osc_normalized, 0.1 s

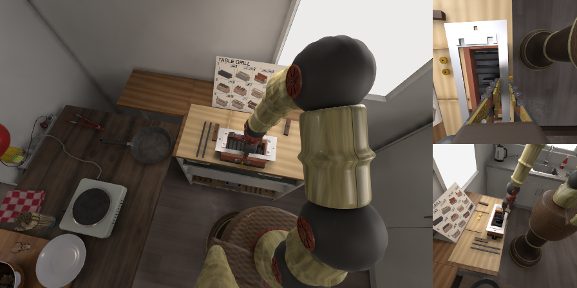R 411 208 156, 3 1 -100, -98 -18 -3, 20. Base. Camera 33 217 1045, 38 14 -91, 36 -93 0

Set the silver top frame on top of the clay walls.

[0.000, -0.001, -0.012, 0.000, 0.000, 0.000, 0.99, 0.000, 0.000, 0.000]
